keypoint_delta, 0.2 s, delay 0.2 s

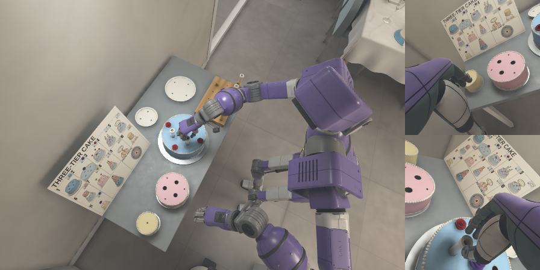R 14 1004 472, 0 100 0, -97 0 -23, 21, tips 15 27 124, 23 63 126, 6 62 125, -10 43 56. L 116 919 103, 0 100 0, 98 0 -21, 96, tips 15 12 123, 21 -106 124, 4 -106 125, -13 -107 122. Base. Camera 1901, 8 90 43, 100 -8 0

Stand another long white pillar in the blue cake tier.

R540439552534501506467501494t500484500i500519500m500519500r500497508 L500500500 B500500500
